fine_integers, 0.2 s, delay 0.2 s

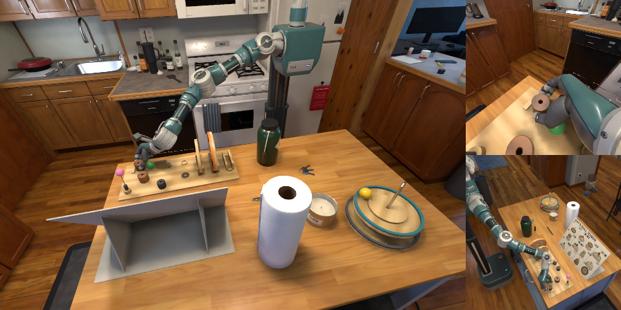R 324 -826 36, 20 -54 -82, -93 -36 0, 35, tips 15 20 124, 23 70 125, 7 70 125, -10 40 59, -21 39 54. Base. Camera 1121 -534 667, -76 14 -64, 21 98 -4
32426,-82602,3576,22289,-15330,7026,3483,1528,1987,12415,2341,6988,12522,653,6953,12493,-951,3987,5915,-2099,3927,5374,0,0,0

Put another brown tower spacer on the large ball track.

32296,-82527,3621,22286,-15329,7029,2002,1639,4211,11845,2196,5884,12259,620,5769,12111,-1046,4156,5693,-2095,4027,5209,-4,6,-2
